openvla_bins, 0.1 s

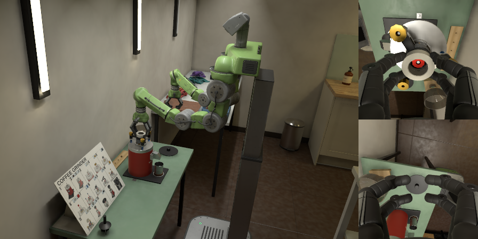R -40 -80 2221, -6 91 40, 100 8 -2, 21, tips 19 -19 131, 18 19 131, -18 18 131, -18 -19 131. L -232 87 1822, -5 90 43, -97 -15 21, 38, tips 20 26 145, 18 -28 146, -18 -27 145, -18 26 145. Base. Camera 1811, 7 -92 -40

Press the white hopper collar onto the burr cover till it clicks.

128 128 128 128 128 128 204 128 103 128 128 154 128 128 154 128 128 102 128 128 128 128 128 128 128 47 128 128 128 128 128 128 128 128 128 128 128 128 128 128 128
